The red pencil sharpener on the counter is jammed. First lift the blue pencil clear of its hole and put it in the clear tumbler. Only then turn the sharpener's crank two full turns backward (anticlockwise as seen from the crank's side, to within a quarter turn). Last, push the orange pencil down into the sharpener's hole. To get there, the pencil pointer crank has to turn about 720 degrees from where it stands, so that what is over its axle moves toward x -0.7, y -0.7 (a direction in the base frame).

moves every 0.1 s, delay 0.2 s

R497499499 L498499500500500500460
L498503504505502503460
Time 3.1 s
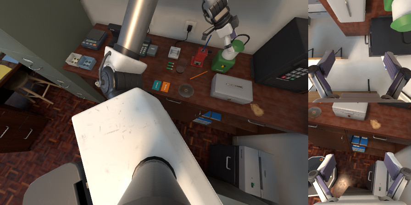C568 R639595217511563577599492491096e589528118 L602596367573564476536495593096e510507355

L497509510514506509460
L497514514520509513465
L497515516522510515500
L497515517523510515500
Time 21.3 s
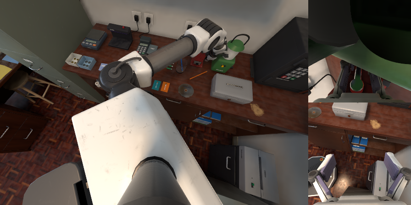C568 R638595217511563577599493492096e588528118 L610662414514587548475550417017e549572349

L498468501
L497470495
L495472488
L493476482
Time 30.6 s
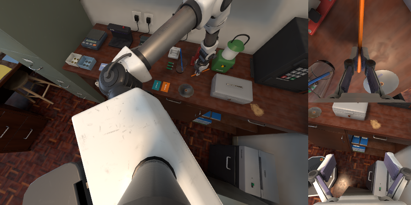C568 R639595217511563577599493492096e589528118 L583658375511599511538506408006e543536349

L501450516513518516500
L501454515514519517500
L501459515515520517500
L502466515515520518500
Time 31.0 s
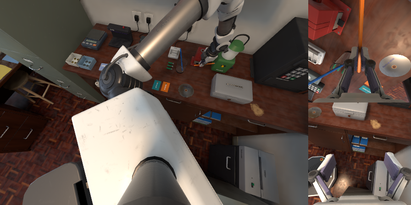C568 R639595217511563577599493492096e589528118 L584639381496596527512527404006e542525342

L502472514514520518500
L501479513514520518500
L501482513514520517500
L501484513515520516500
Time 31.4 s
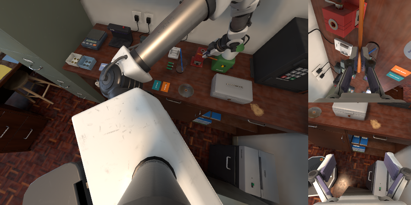C568 R639595217511563577599493491096e588528119 L585627386484587547478543413006e546523334

L501484513514519516500
L501485512514519517500
L502484512514519517500
L502484512514520516500
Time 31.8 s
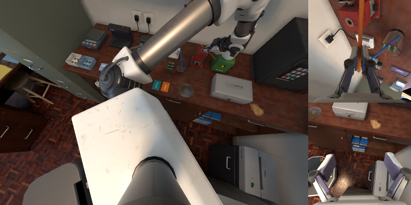C568 R639595217511563577599493492096e588528119 L586621391481571567445549432006e549524330

L502484512514520516500
L501485512514520516500
L501485512514519516500
L502485512514519516500
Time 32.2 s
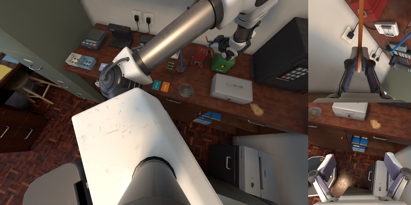C568 R639595217511563577599493492096e588528119 L587615396488553584419544461006e550524328

L503487513514519517500
L503490514514520517500
L503494515514520516500
L503497516514520516500
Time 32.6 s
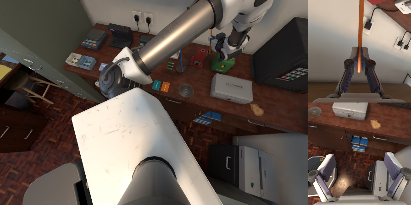C568 R639595217511563577599493492096e588528119 L589610401502535594404527492006e549525330

L504500517514519516500
L504501516513518515500
L502501511508512509500
hold
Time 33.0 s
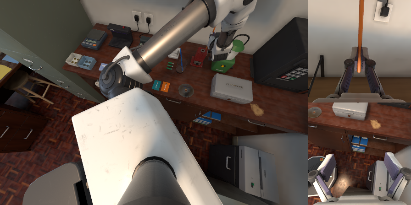C568 R639595217511563577599493492096e589528118 L592609407521519596402504521006e547529338

L498499500501501500500
hold
L499499500500500500500
L498504501
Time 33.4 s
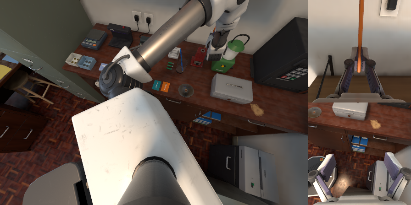C568 R639595217511563577599493492096e589528118 L592609408525517595403500525006e546530340

L498513502
L498522501
L498527501
L498527500
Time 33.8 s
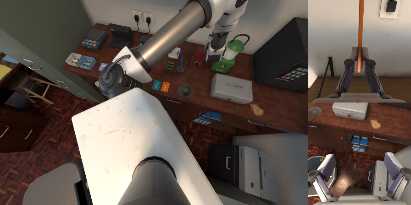C568 R639595217511563577599493492096e589528119 L592614409525517595403500525006e548534341

L498526500
L498522500
L498518500
L499511500
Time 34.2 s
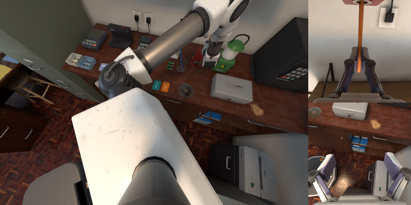C568 R639595217511563577599493491096e588528118 L591625409525517595403500525006e550543342

hold
hold
hold
L498500501500500500539
hold
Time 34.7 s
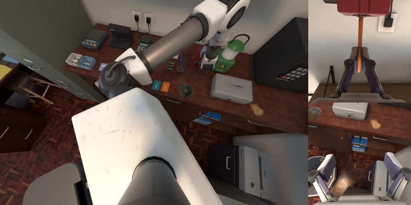C568 R639595217511563577599493492096e588528118 L592628409525517595403500525006e551545342

hold
L498499500
hold
hold
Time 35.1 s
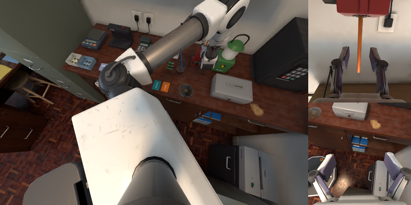C568 R639595217511563577599493492096e588528118 L592628409525517595403500525045e551546342

L497494492500500500540
L493485477500500500540
L489477465500500500540
L488474460500500500540
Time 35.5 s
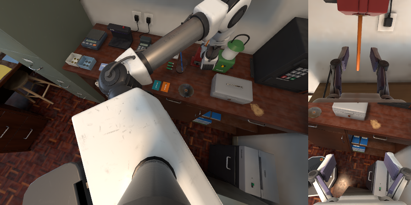C568 R639595217511563577599493492096e588528118 L591625404525517595403500526056e552542339

L488474459
L488475460
L490480470
L494489485
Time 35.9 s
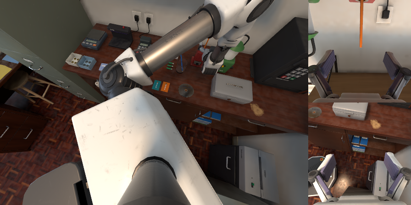C568 R639595217511563577599493492096e589528119 L586615389526517595404500526096e554530326

hold
hold
hold
hold
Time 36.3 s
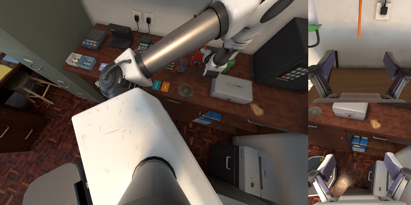C568 R639595218511563577599493492096e589528119 L585613385525517595403500526096e554527321

hold
hold
hold
hold
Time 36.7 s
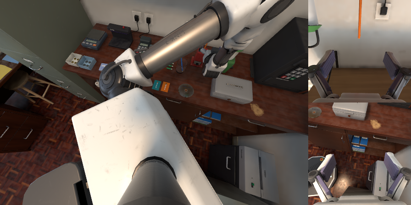C568 R639595217511563577599493492096e589528119 L585612385525517595403500526096e554527321

hold
hold
hold
hold
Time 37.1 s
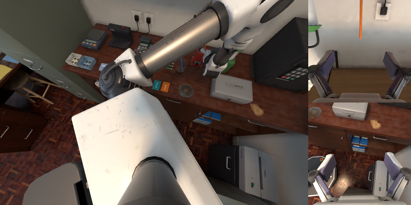C568 R639595217511563577599493492096e589528119 L585613385525517595403500526096e554527321

hold
hold
hold
hold
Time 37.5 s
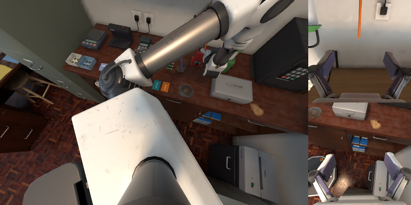C568 R639595217511563577599493492096e589528119 L585613385525517595403500526096e554527321

hold
hold
hold
hold
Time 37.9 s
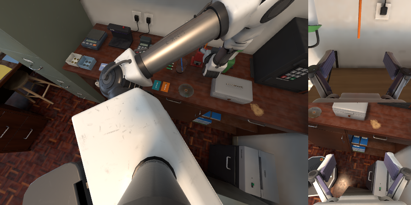C568 R639595217511563577599493492096e589528119 L585613385525517595403500526096e554527321

hold
hold
hold
hold
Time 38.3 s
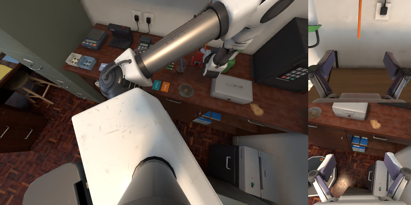C568 R639595217511563577599493492096e589528119 L585613385525517595403500526096e554527321

done
